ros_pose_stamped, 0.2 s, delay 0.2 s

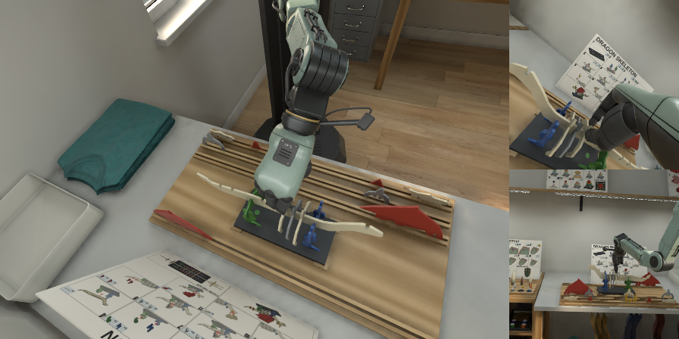R 709 -3 164, 4 -11 -99, 90 -42 8, 0, tips 20 42 148, 22 69 150, 8 54 76, -13 51 67. Base. Camera 936 26 656, -52 -17 -84, -10 99 -14
pose: {position: {x: 0.7086, y: -0.0028, z: 0.1637}, orientation: {x: 0.843, y: 0.536, z: -0.012, w: 0.055}}
gripper: {position: 0.0003}
thumb: {thumb_x: 0.0199, thumb_y: 0.0419, thumb_z: 0.1482}
index: {index_x: 0.0221, index_y: 0.0686, index_z: 0.1502}
middle: {middle_x: 0.0084, middle_y: 0.0539, middle_z: 0.0758}
ring: {ring_x: -0.0133, ring_y: 0.0512, ring_z: 0.0669}
base: {forward: 0.0000, left: 0.0000, turn_left: 0.000}

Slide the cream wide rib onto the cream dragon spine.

pose: {position: {x: 0.7090, y: -0.0018, z: 0.1542}, orientation: {x: 0.843, y: 0.536, z: -0.011, w: 0.055}}
gripper: {position: 0.0000}
thumb: {thumb_x: 0.0214, thumb_y: 0.0506, thumb_z: 0.1455}
index: {index_x: 0.0234, index_y: 0.0598, index_z: 0.1474}
middle: {middle_x: 0.0084, middle_y: 0.0531, middle_z: 0.0764}
base: {forward: 0.0002, left: 0.0000, turn_left: 0.000}
